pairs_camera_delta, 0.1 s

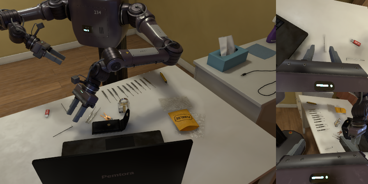R -357 -150 1106, 82 50 29, 16 29 -95, 110. L -263 95 969, -53 84 10, -61 -46 64, 46. Camera 725, 0 -80 -60

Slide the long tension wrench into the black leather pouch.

R: position x=+0 y=+0 z=+0 rotation rx=-0.1 ry=+0.0 rz=+0.0 | L: position x=-18 y=+10 z=+9 rotation rx=-0.7 ry=-4.4 rz=-0.9
